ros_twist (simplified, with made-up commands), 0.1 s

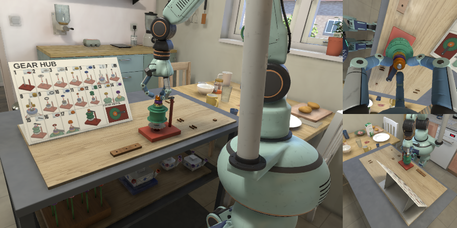R 322 122 173, 1 1 -100, 98 -21 1, 34, tips 0 -25 133, 22 13 133, -22 13 133. Base. Camera -295 715 466, 62 -68 -39, -71 -70 8

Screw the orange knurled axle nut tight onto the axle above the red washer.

twist: {linear: {x: -0.018, y: -0.008, z: 0.143}, angular: {x: 0.00, y: 0.00, z: 0.00}}
gripper: {position: 0.059}
thumb: {thumb_x: 0.000, thumb_y: 0.000, thumb_z: 0.000}
index: {index_x: 0.000, index_y: 0.000, index_z: 0.000}
middle: {middle_x: 0.000, middle_y: 0.000, middle_z: 0.000}
cmd_vel: {linear: {x: 0.000, y: 0.000}, angular: {z: 0.00}}
